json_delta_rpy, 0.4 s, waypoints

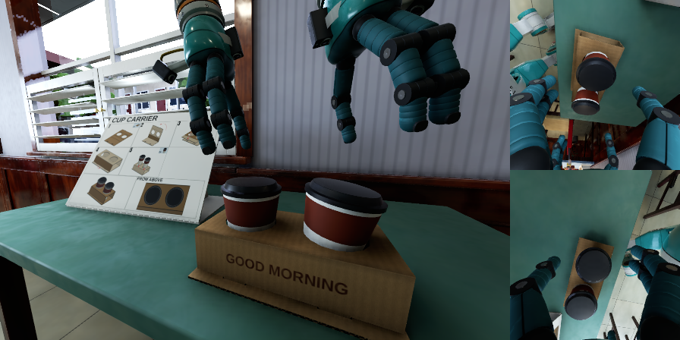R 337 -199 192, -15 -21 -97, -96 28 8, 102, tips 0 -60 145, 12 59 147, -12 59 147. L 420 -50 177, -11 -24 -96, 92 -40 0, 111, tips 0 65 146, 12 -64 147, -12 -63 147. Base. Camera 178 -22 168, 96 -23 -14, -23 -97 0

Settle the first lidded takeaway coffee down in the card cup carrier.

{"right": {"position": {"x": 0.4, "y": 0.1, "z": 0.2}, "grip": 0.82, "thumb": {"thumb_x": 0.0, "thumb_y": -0.6, "thumb_z": -0.1}, "index": {"index_x": 0.0, "index_y": 0.4, "index_z": -0.1}, "middle": {"middle_x": 0.0, "middle_y": 0.7, "middle_z": -0.1}}, "left": {"position": {"x": 4.5, "y": 10.6, "z": 65.7}, "rotation": {"roll": 0.1, "pitch": 0.1, "yaw": -0.1}, "grip": 0.89, "thumb": {"thumb_x": 0.0, "thumb_y": 0.0, "thumb_z": 0.1}, "index": {"index_x": 0.0, "index_y": -0.4, "index_z": -0.1}, "middle": {"middle_x": 0.0, "middle_y": -0.4, "middle_z": -0.1}}, "base": {"forward": 0.0, "left": 0.2, "turn_left": 0.0}}
